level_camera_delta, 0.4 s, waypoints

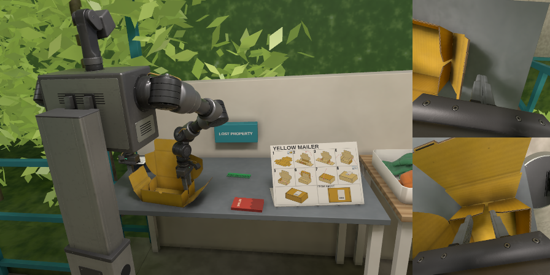R -155 763 1477, 4 99 11, -35 11 -93, 38. L -470 734 1587, 0 100 0, -93 0 36, 0. Base. Camera 1624, -2 33 95, 100 8 0

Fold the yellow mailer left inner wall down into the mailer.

R503515499498500501502 L558487482497500492560 B500500500
